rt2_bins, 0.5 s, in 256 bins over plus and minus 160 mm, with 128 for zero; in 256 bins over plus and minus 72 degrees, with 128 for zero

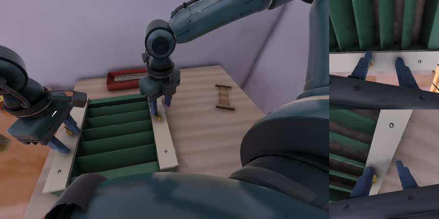R 374 -167 79, 0 0 -100, 28 -96 0, 48. L 380 102 79, 0 -1 -100, -86 51 -1, 48. Base. Head -28 48. Camera 100 -37 399, 60 -31 -74, -46 -89 0

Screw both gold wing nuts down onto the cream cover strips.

0 99 114 128 128 128 128 144 139 158 127 128 128 128 144 128 128 128 128 128
